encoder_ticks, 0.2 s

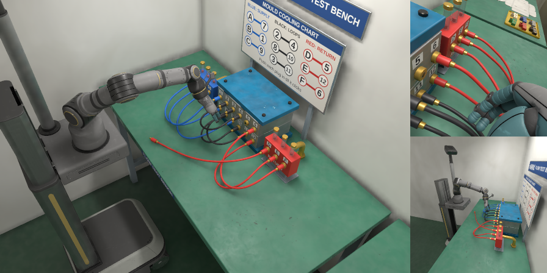R joints 62 49 66 97 97 -68 -41, 541 -186 167, 38 12 -92, -16 -97 -20, 27, tips 12 19 105, 20 59 105, 6 59 105. Torso joints 593. Base. Camera -102 -1092 1190, 38 58 -72, 84 -55 0
2752,2608,2796,3147,3155,1280,1580,27,12,19,105,20,59,105,6,59,105,593,0,0,2048

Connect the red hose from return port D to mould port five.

2753,2609,2796,3147,3155,1281,1579,27,12,20,104,20,60,106,6,59,105,593,0,26,2049
